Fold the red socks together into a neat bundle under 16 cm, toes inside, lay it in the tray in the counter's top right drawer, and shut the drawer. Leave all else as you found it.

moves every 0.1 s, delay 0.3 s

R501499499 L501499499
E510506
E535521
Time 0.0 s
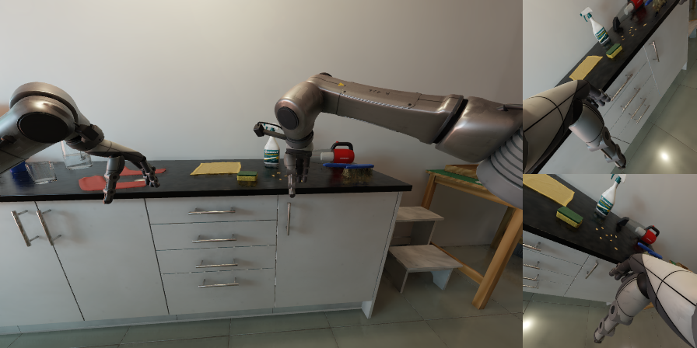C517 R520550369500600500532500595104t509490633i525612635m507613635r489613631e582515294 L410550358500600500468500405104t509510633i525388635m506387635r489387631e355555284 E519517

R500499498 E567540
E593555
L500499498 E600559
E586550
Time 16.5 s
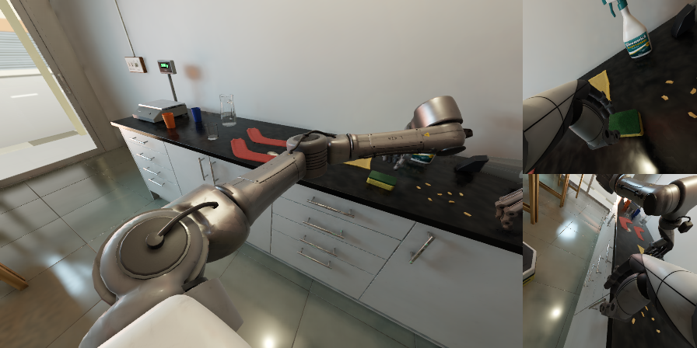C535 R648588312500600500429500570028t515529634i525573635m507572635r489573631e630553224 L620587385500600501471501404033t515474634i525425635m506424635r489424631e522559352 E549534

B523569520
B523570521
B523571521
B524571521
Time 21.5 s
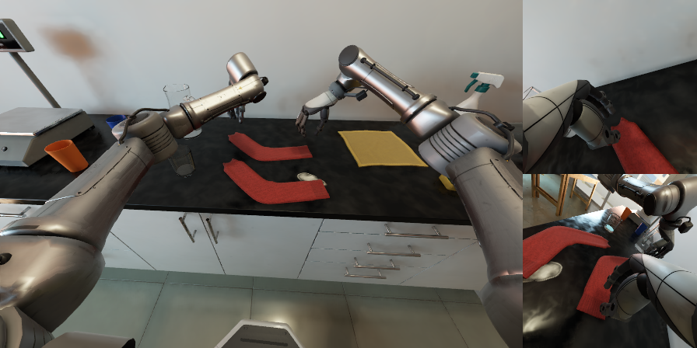C544 R542593394500600500400500498028t515529634i525573635m507572635r489573631e595554317 L470592426500600501548501412033t515474634i525425635m506424635r489424631e428560333 E505543

R497523498501499500500 L496524497
R499520498 L499521498e502509498
R500511499 L500512499
R500504499
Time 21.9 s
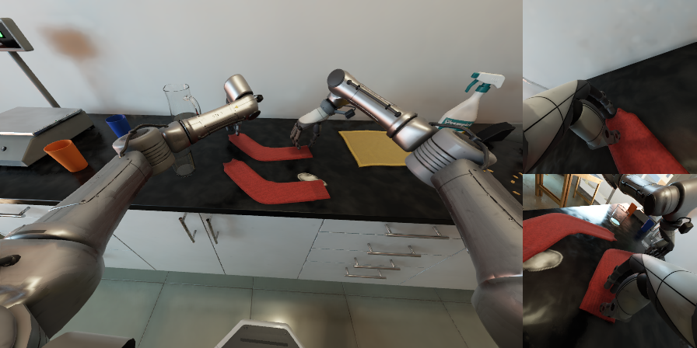C544 R539606395500600500400500496028t515529634i525573635m507572635r489573631e593561317 L466606425500600500549500413033t515474634i525425635m506424635r489424631e425568332 E505543

hold
Li500499500
L500501499
R500501498 L500502499
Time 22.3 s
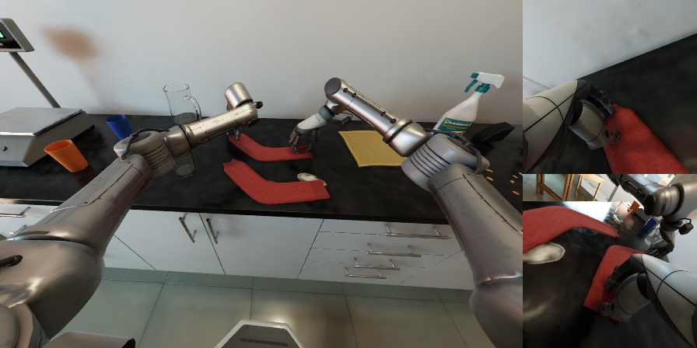C544 R539609395500600500400500496027t515529634i525573635m507572635r489573631e593563317 L466609426500600500549500413033t515474634i525425635m506424635r489424631e424569332 E505543

R500502498 L500503499
R500502499i501500501
hold
Rm500501501
Rt500499501 Li501499501
Rt500501500i500498500m500499500r500498500 Lt500496500i500501500r500503500
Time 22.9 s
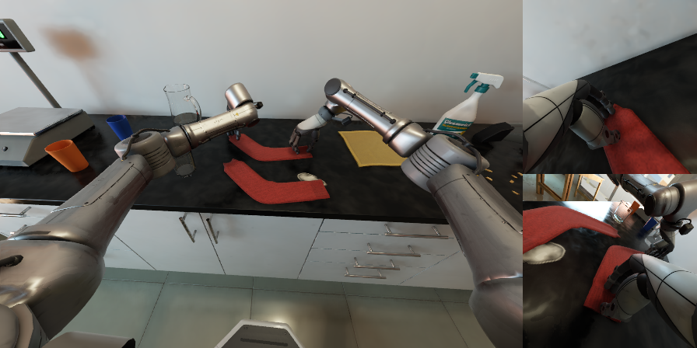C544 R539609395500600501400500496027t515529634i525572635m507572635r489573631e593563318 L466609426500600500549500413033t515474634i525425635m506424635r489424631e425569332 E505543

R499502499t501505500i500494500m500495500r500495500 L500503498t501491498i500504499m500502499r500505500
R498502499 L501502497t501485497i499507498m500504499
R497502498t501505500i500494500m500495500r500495500e496498502 L501502497t501487497i499507499r500503500
R497502498t501504500i500494500m500495500r500495500 L502501497t500492498m500503500r500502500
R498502498t501504500i500494500m500495500r500495500 L502501496t499495499i500503500m500503500r500503500
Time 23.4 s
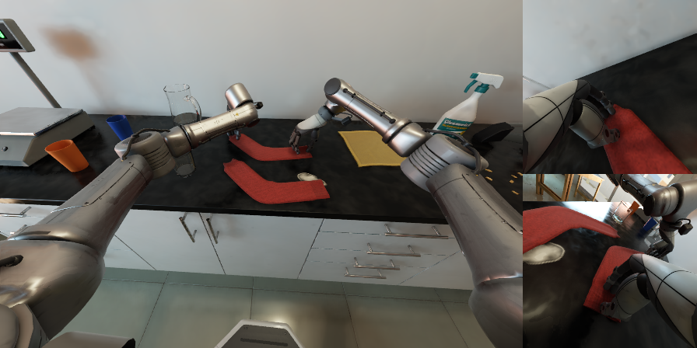C544 R539609395500600500400500496020t515532634i525568636m507569635r489569631e592563318 L467609426500600500549500413023t516467633i525429634m506426634r489428631e424570332 E505543

R498502498t501504500i500494500m500495500r500495500 L502501496t499496499i500503499
R498502498t501504500i500494500m500495500r500495500 L501501496t499497499i500503499m500503500r500503500
R497502498t501504500i500494499m500495500r500495500 L502501496t499497499i500503499r500503500
R497502498t501504500i500494499m500495500r500495500 Lt499498500
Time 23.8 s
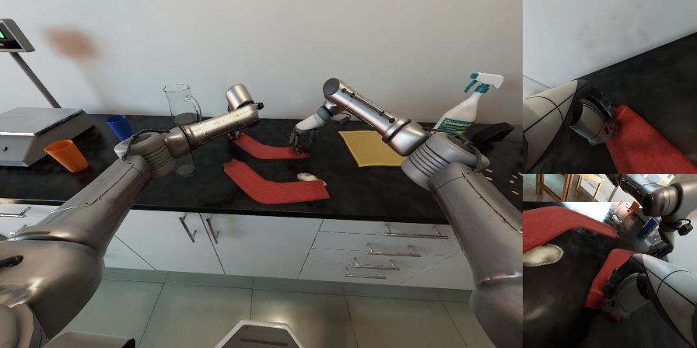C544 R538609395500600500400500496009t516536634i525561636m507563635r489563631e592563318 L467609425500600500549501413011t517458631i524434634m506430634r489431631e424570332 E505543

R497502498t501504500i500494499m500495500r500495500 L502500497t499498500i500502500m500501500
Rt501505500m500495500r500495500 L502500496t499498500i500502500m500501500
R497502498t500502500m500495500r500495500 L502500496t499497499i500503500r500501500
Rt501504499i499499500m500499500r500495500 L502500497t499497499m500502500r500502500
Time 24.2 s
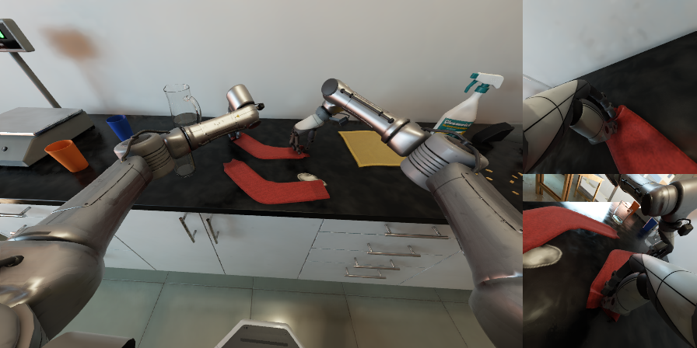C544 R537609395500600501400500496001t517539635i525555636m507557635r489557632e592563318 L468610424499600500549500413007t518457631i524435633m506432634r489434631e424570331 E505543

Rt501510497i498495498m500497498 L502500497t499497500i500503500
Rt502517495i498492497m499496498 Lt499498500
R499501498t502520494i498491497m499495498 Lt499497499i500503499m500502500r500501500
R499496498t502520494 L500495498t499497499i499504499r500502500
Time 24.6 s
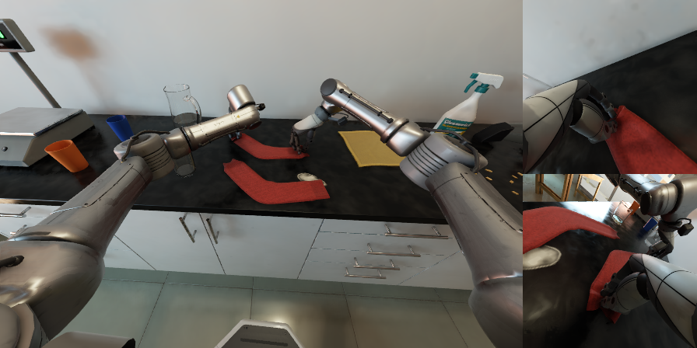C544 R536609395500600501400500496000t516538635i525553635m507555636r489552632e592563318 L469609423500600500549500413003t518455631i524437634m506434634r489436631e424570331 E505543

R499489499t502519494m500496498 L500487498t499497499m500502500
R499480498t502518494i496490496 L501479498t499497499
R498474498t502518494 L501474497t499497499m500501500
R498473498t502518494 L501473496t499496499i500503499m500501500r500501500
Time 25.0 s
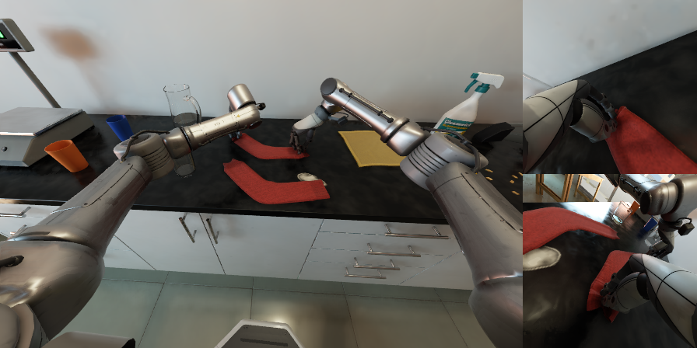C544 R536608394500600500400500496000t517541635i526554636m506554635r489551632e592562317 L469607422499600500549500413001t518454631i524438634m506436634r489438631e424569331 E505543

R499476498t502518494 L500475497t499496499
R499480498t502518494 L500481498t499496499m500501500
R499485499t502518494 L500486499t499496499i500504499r500501500
R499492498t502518494 L500491499t499496499m500501500
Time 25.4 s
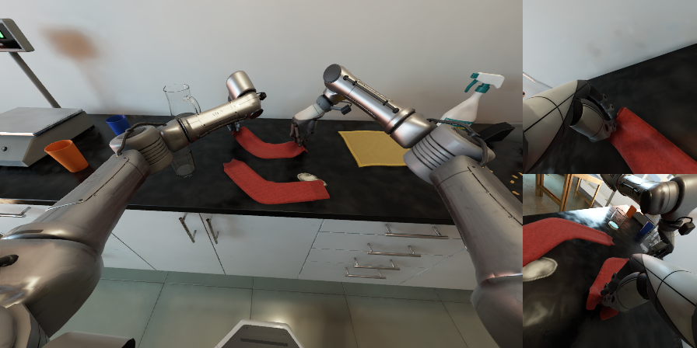C544 R535597394500600500400500496000t517541635i525554636m506554635r489551632e592557318 L470597422500600500549500413000t518454631i524438634m506437634r489439631e424565332 E505543

Rt502518494 Lt499496499
Rt502518494 Lt499495499i499505499m500501500r499501500
R500499499t502518494 Lt500495498m500501500
Rt502518494 Lt500495498i499506499m500502500r500502500
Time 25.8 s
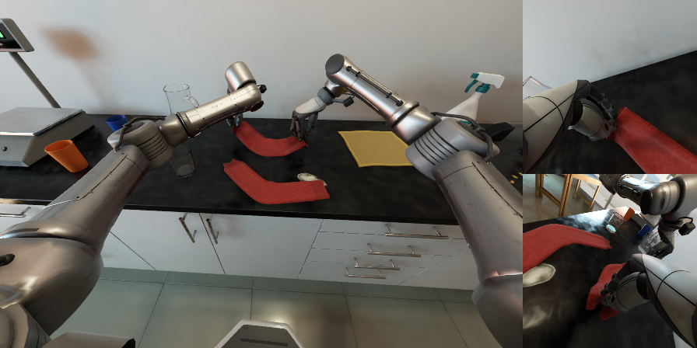C544 R535594394500600500400500496000t517541635i525555636m506554635r489551632e591555318 L470593422500600500549500413000t518453632i524438634m506438634r489440631e424563332 E505543

Rt502518494 Lt500494498
Rt502518494 Lt500494498
Rt502518494 Lt500494498i499506498m500501500r500501500
Rt502518494 Lt500493498m500501500r500501500
R500496497t502518494 L500497497t500493498i499507498
R499486491t502518494m500495498e503493499 L499486491t500493498m500501500r500501500
R497473483t502518494e509487496 L499473483t500493497m500501500r500501500e492489499
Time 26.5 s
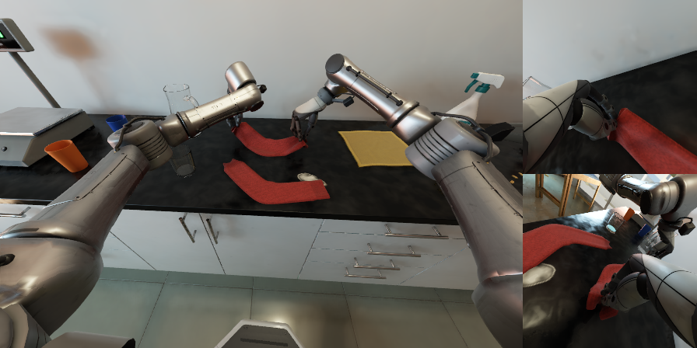C544 R535594394500600500400500496000t517541635i525555636m506554635r489551632e591555318 L470593422500600500549500413000t518453632i524439635m506440634r489442631e424563332 E505543

R496462475t502518494e514484494 L499462475t500492497i499508497m500502500r500502500e488485498
R496458468499500501500t502518494e517484492 L498457468t500492497e486483498
R496463460498500501500t502518493 L497462460498500500500t500492497e484485497
R496472453497500501500t502518493 L496472453497500501500t500492497e477479495
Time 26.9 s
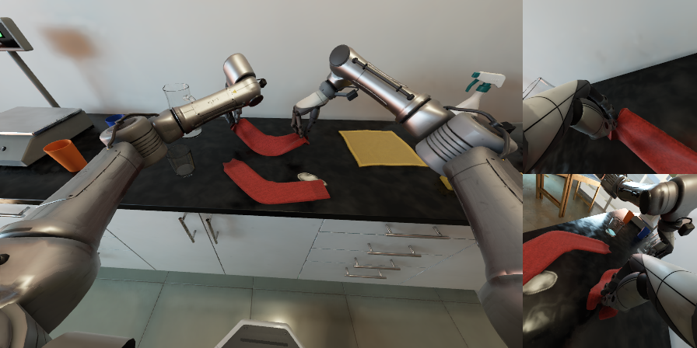C544 R534584388500600501400500496000t517541635i525555636m507554636r489551632e597550316 L469584415500600501549501413000t518453632i525439635m506442634r489443631e420559332 E505543

R496484448495500502500t502518493 L495483448495499502500t500492497e473470492
R496493445494500502500t502518494 L495491445494499502500t500492497e473464490
R497499443493500503500t502518494 L494497444493499502500t500492497e474466488
R497500443494500503500t502518494 L494499444493499502500t500492497e476463486
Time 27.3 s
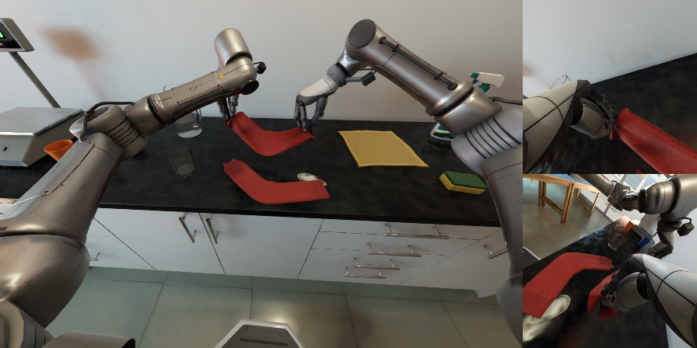C544 R532572370499600498400499496000t517541635i525554636m507553636r489551632e609546309 L468572397498600498549499413000t518453632i525439635m506443634r489444631e409550329 E505543

R496502443494500503500t502518494 L494501444493499502500t500492497e481460485
R496501444494500502500t502518494 L494500444493499502500t500492497e483458483
R496501444493500502500t502518494 L494500444493499502500t500492497e486456481
R497505448494500502500t502518494 L495504448493499502500t500492497e491459482
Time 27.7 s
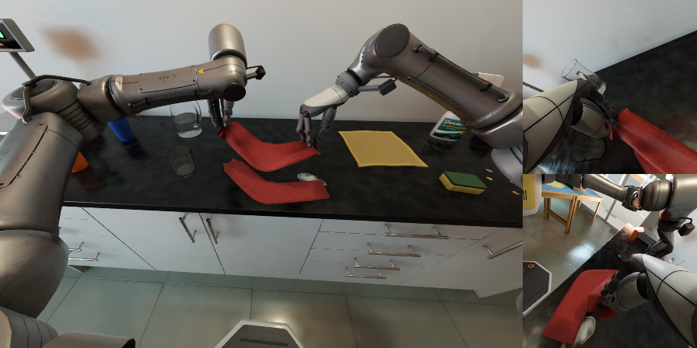C544 R531572346496599490400495497000t517541635i525554636m507553636r489551632e621547300 L465572374495599491550494414000t518453632i525439635m506443634r489444631e398534323 E505543

R501517464t502518494 L498516464t500492497e498471488
R504528484t502518494 L503527485499500500500t500492497e504485496
R507534504501500500500t502518494 L506533505502500499500t500492497i499508497e508498504
R507533516503500499500t502518494 L508533517503500498500t500492497e510511510
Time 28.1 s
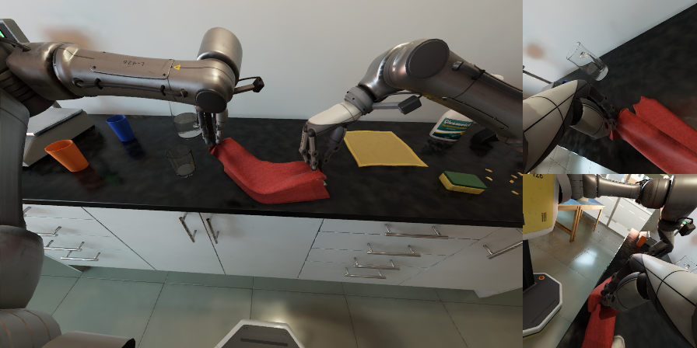C543 R530575327494599484400493497000t517541635i525555636m507554636r489551632e629548292 L464575354493598484552490415000t518453632i525439635m506443634r489444631e394518317 E505543

R507531520505500498500t502518494 L507531520505500497500t500492497e507519511
R507529520506500497500t502518494 L507529519506500497500t500492497
R508525520507500497500t502518494 L507526519507500497500t500492497
R508524519508500497500t502518494 L508524519507500497500t500492497
